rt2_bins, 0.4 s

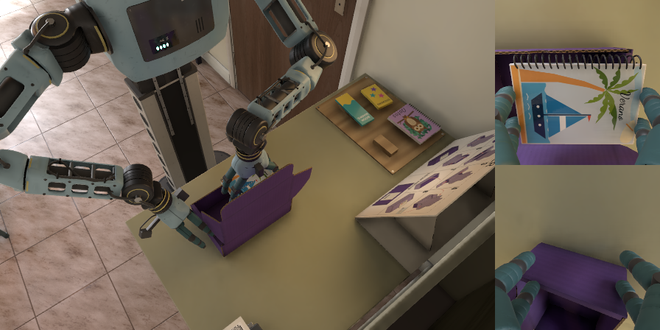R 395 -193 56, 29 31 -91, -94 -8 -33, 88, tips 19 -52 131, 19 52 131, -19 52 131, -19 -52 131. L 399 -14 104, -1 1 -100, 4 100 1, 112, tips 19 70 128, 19 -70 128, -19 -71 128, -19 71 128. Base. Camera 819 -288 938, -47 30 -83, 59 80 -5

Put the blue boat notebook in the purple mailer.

0 128 128 128 128 128 128 55 128 128 128 128 128 128 128 128 128 128 128 128 131 112 125 128 129 129 5 128 128 128 128 128 128 128 128 128 128 128 128 128 128 128
